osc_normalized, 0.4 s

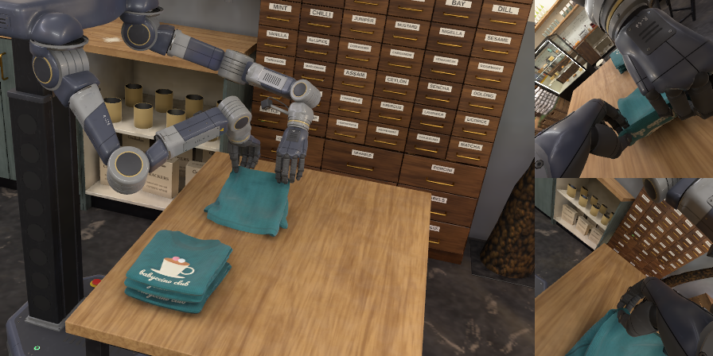R 457 41 891, 0 2 -100, -1 100 2, 0, tips 15 44 121, 22 59 125, 4 59 123, -13 56 122, -27 58 109. L 589 44 892, 0 -1 -100, -2 100 -1, 2, tips 16 -42 123, 22 -59 125, 4 -58 125, -12 -53 121, -28 -55 109. Base. Camera 897 -1461 1642, -20 87 -44, 96 27 9

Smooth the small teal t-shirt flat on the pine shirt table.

[-0.002, 0.038, -0.046, -0.019, 0.011, 0.001, 1.00, 0.000, 0.000, 0.000, 0.000, 0.000, 0.000, 0.000, 0.000, 0.000, 0.000, 0.000, 0.000, 0.000, 0.000, 0.000, -0.003, 0.040, -0.042, -0.023, 0.001, 0.000, 1.00, 0.000, 0.000, 0.000, 0.000, 0.000, 0.000, 0.000, 0.000, 0.000, 0.000, 0.000, 0.000, 0.000, 0.000, 0.000, 0.000, 0.000, 0.000]
